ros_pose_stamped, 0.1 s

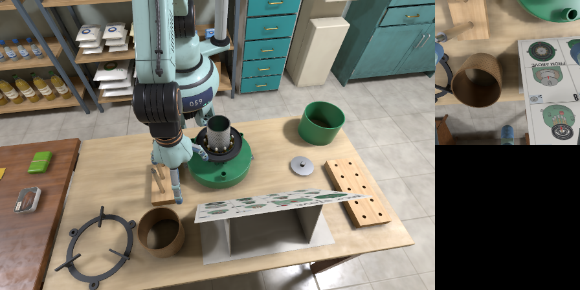R 453 -236 235, -1 1 -100, 83 55 0, 142, tips 0 -81 147, 70 40 147, -70 40 146. Base. Camera 778 -304 766, -52 30 -80, 51 86 -1
pose: {position: {x: 0.4527, y: -0.2362, z: 0.2347}, orientation: {x: -0.473, y: -0.881, z: -0.003, w: 0.006}}
gripper: {position: 0.1421}
thumb: {thumb_x: 0.0000, thumb_y: -0.0813, thumb_z: 0.1468}
index: {index_x: 0.0696, index_y: 0.0402, index_z: 0.1467}
middle: {middle_x: -0.0699, middle_y: 0.0402, middle_z: 0.1464}
base: {forward: 0.0000, left: 0.0000, turn_left: 0.000}

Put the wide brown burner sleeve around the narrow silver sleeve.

pose: {position: {x: 0.4783, y: -0.2815, z: 0.2177}, orientation: {x: -0.474, y: -0.881, z: -0.001, w: 0.001}}
thumb: {thumb_x: 0.0000, thumb_y: -0.0814, thumb_z: 0.1468}
index: {index_x: 0.0704, index_y: 0.0402, index_z: 0.1469}
middle: {middle_x: -0.0693, middle_y: 0.0397, middle_z: 0.1468}
